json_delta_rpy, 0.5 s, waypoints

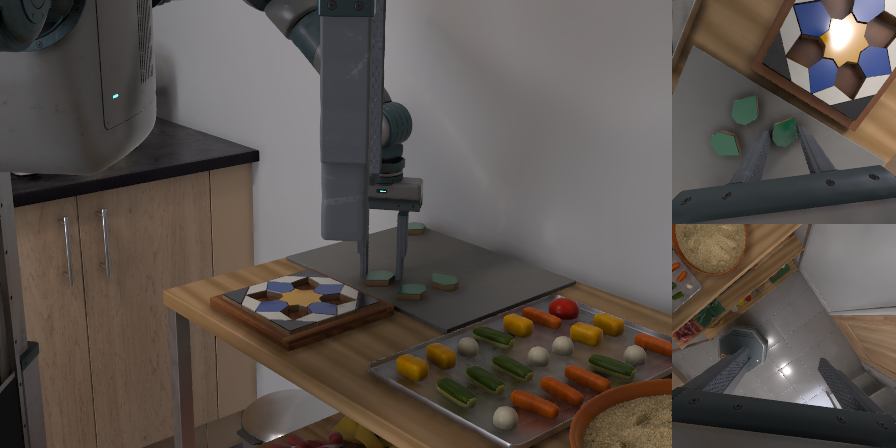R 404 -446 1332, 0 0 -100, 0 -100 0, 128. L 381 550 891, 0 1 -100, -100 9 0, 51. Base. Camera 445 -994 1487, -9 94 -32, 100 10 1

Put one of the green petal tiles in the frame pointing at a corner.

{"right": {"position": {"x": -0.4, "y": -0.1, "z": 0.0}}, "left": {"position": {"x": -0.4, "y": 0.3, "z": -1.1}, "rotation": {"roll": -0.2, "pitch": -0.3, "yaw": 0.0}, "grip": 0.33}, "base": {"forward": -0.1, "left": 0.0, "turn_left": 0.0}}
